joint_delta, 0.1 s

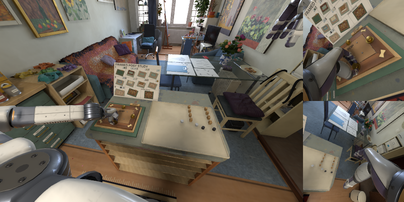R joints 125 30 -80 74 -94 98 -137, 590 -161 543, 0 0 -100, 100 0 0, 96, tips 15 -12 123, 21 106 124, 4 106 125, -13 107 122, -28 104 102. L joints 69 98 -96 129 36 -49 71, 398 430 60, -1 0 -100, -96 -28 1, 17, tips 15 -31 124, 23 -62 125, 6 -62 125, -10 -41 58, -22 -41 52. Torso joints 719. Base. Head 25 41. Camera 126 36 598, 68 32 -66, 42 -91 0

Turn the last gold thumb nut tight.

R499502500505499499502500 L432528556456638660224486t500490497i499507498m500506497r500499498l500499499 T502 B500500500
